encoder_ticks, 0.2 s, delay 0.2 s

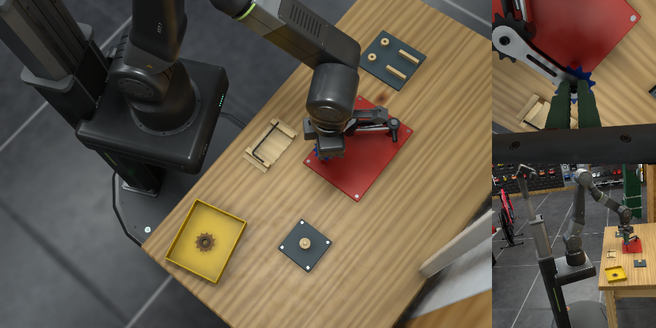R joints -2 27 105 0 48 162, 444 -49 94, 0 0 -100, 34 -94 0, 7. Torso joints 459. Camera 494 -456 1109, -18 31 -94, 96 28 -9
2022,2350,3248,2051,2596,3892,7,459

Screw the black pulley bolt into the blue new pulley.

2023,2349,3249,2050,2592,3953,22,459
